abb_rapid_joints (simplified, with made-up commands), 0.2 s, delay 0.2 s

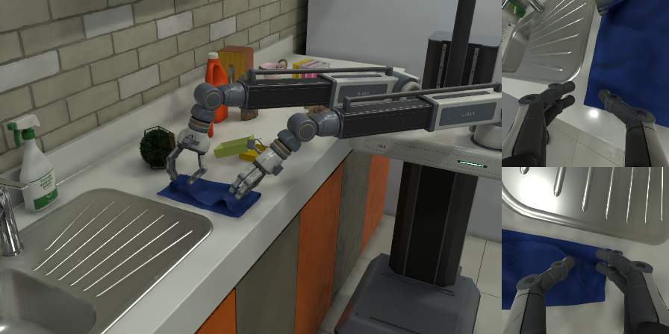R joints 33 97 267 0 -75 42, 697 -595 67, 31 -20 -93, 21 -94 28, 31, tips 0 -25 146, 12 23 146, -12 23 146. L joints -42 91 265 0 -44 42, 689 -414 62, 54 -49 -68, -82 -16 -54, 34, tips 0 28 147, 12 -23 147, -12 -23 147. Torso joints 622. Camera 1762 197 766, -79 -42 -45, -47 88 0
T_ROB_R: MoveAbsJ [33.3,97.0,267.0,0.1,-75.1,41.6], v10, fine, tool0;
T_ROB_R: g_MoveTo 30.6;
T_ROB_R: Set_thumb [0.0,-24.5,145.5];
T_ROB_R: Set_index [11.5,23.1,146.5];
T_ROB_R: Set_middle [-11.5,23.2,146.3];
T_ROB_L: MoveAbsJ [-42.5,91.5,265.3,-0.3,-44.3,42.4], v10, fine, tool0;
T_ROB_L: g_MoveTo 34.2;
T_ROB_L: Set_thumb [0.0,28.1,146.7];
T_ROB_L: Set_index [11.5,-23.0,146.9];
T_ROB_L: Set_middle [-11.5,-23.3,146.5];
Set_torso [621.9];

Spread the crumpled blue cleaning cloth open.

T_ROB_R: MoveAbsJ [33.7,101.3,267.7,0.1,-77.0,41.2], v150, fine, tool0;
T_ROB_R: g_MoveTo 31.3;
T_ROB_R: Set_thumb [0.0,-24.2,145.9];
T_ROB_R: Set_index [11.5,23.4,146.5];
T_ROB_R: Set_middle [-11.5,24.1,146.2];
T_ROB_L: MoveAbsJ [-42.4,98.3,266.5,-0.1,-56.9,42.3], v200, fine, tool0;
T_ROB_L: g_MoveTo 30.2;
T_ROB_L: Set_thumb [0.0,24.8,145.8];
T_ROB_L: Set_index [11.5,-23.5,147.0];
T_ROB_L: Set_middle [-11.5,-23.6,146.6];
